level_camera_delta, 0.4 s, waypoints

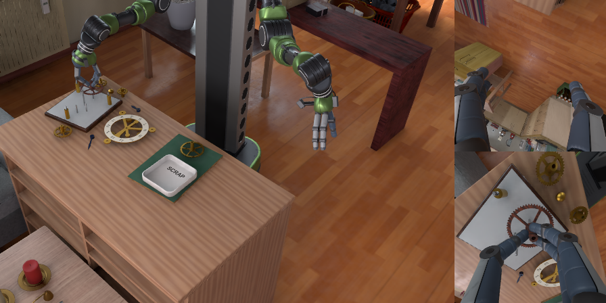R -492 1175 1691, 6 100 3, 92 -6 39, 0, tips 0 -10 145, 12 7 146, -12 8 146. L 354 1016 1205, 15 88 -45, 48 33 81, 126, tips 0 75 145, 12 -74 147, -12 -74 147. Base. Camera 2073, 3 67 74, 100 -4 0

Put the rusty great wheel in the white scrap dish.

R502465493500499500499t500509496i500493497m500493497 L500500500500500500500 B500500500
